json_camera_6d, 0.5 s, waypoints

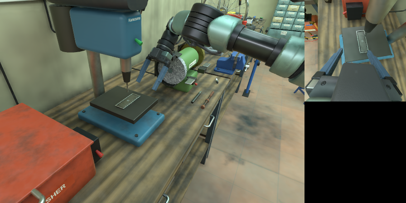R -21 -72 733, -45 89 5, -71 -40 58, 80. Camera 1312, 2 -84 -54
{"arm": {"position": [-0.021, -0.072, 0.733], "rotation": [-0.539, -0.228, -0.811, -0.710, -0.395, 0.583], "gripper": 0.080}}

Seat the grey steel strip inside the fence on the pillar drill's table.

{"arm": {"position": [0.048, -0.057, 0.701], "rotation": [-0.673, -0.335, -0.660, -0.483, -0.477, 0.734], "gripper": 0.080}}
